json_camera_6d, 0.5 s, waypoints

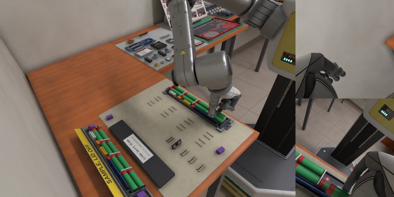R 239 51 625, -2 81 59, 83 -31 46, 3, tips 17 37 123, 18 65 124, 7 49 68, -11 46 60. L 360 104 170, 10 75 66, 79 -46 41, 104, tips 9 10 133, 25 -112 135, 6 -113 135, -11 -113 131. Base. Camera 530, -10 -75 -65
{"right": {"position": [0.239, 0.051, 0.625], "rotation": [-0.553, -0.499, 0.667, 0.833, -0.311, 0.458], "gripper": 0.003, "thumb": [0.017, 0.037, 0.123], "index": [0.018, 0.065, 0.124], "middle": [0.007, 0.049, 0.068], "ring": [-0.011, 0.046, 0.060]}, "left": {"position": [0.360, 0.104, 0.170], "rotation": [-0.606, -0.478, 0.636, 0.790, -0.459, 0.408], "gripper": 0.104, "thumb": [0.009, 0.010, 0.133], "index": [0.025, -0.112, 0.135], "middle": [0.006, -0.113, 0.135], "ring": [-0.011, -0.113, 0.131]}, "base": [0.000, 0.000, 0.000]}

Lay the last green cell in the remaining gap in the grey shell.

{"right": {"position": [0.267, 0.038, 0.663], "rotation": [-0.554, -0.491, 0.673, 0.827, -0.234, 0.510], "gripper": 0.000, "thumb": [0.018, 0.048, 0.119], "index": [0.020, 0.057, 0.120], "middle": [0.007, 0.049, 0.068], "ring": [-0.011, 0.046, 0.060]}, "left": {"position": [0.360, 0.104, 0.170], "rotation": [-0.606, -0.477, 0.636, 0.790, -0.458, 0.408], "gripper": 0.104, "thumb": [0.009, 0.010, 0.133], "index": [0.025, -0.112, 0.135], "middle": [0.006, -0.113, 0.135], "ring": [-0.011, -0.113, 0.131]}, "base": [0.000, 0.000, 0.000]}
